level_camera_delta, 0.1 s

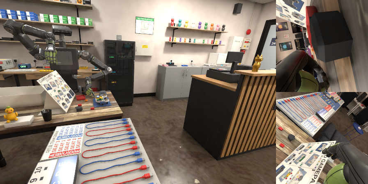R -710 137 1132, 0 100 0, 41 0 -91, 96, tips 15 -12 123, 21 106 124, 4 106 125, -13 107 122, -28 104 102. L -444 490 1257, 76 58 -30, 37 0 93, 1, tips 15 -36 124, 16 -59 126, 6 -45 63, -10 -43 56, -22 -42 51. Base. Camera 1244, 1 32 95, 100 -4 0

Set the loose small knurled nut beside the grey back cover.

R500500500 L500500500500500500499t501496499i501504499r500500500l500500500
